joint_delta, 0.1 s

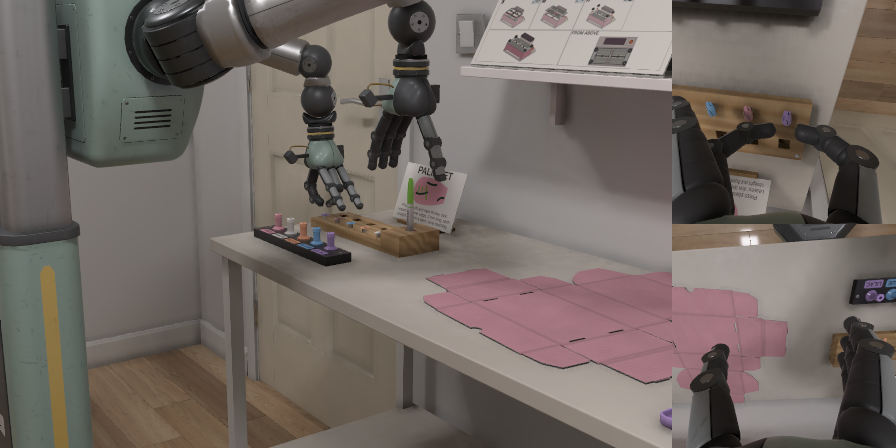R joints 118 46 -107 119 -84 18 70, 463 -225 208, 0 0 -100, -1 100 0, 126, tips 0 -75 145, 23 74 147, 0 74 147, -23 74 147. L joints 96 36 -111 87 -68 10 51, 579 206 48, -1 -11 -99, 1 99 -11, 20, tips 0 20 129, 23 -101 131, 0 -18 130, -23 -98 133. Torso joints 687. Base. Camera -445 -1340 448, 55 80 -23, 83 -56 -1

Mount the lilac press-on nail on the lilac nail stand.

Rt500500500i500500500m500500500r500500500 L497499500498502498501501t500500500i500497497m500500500r500495496 B500500500
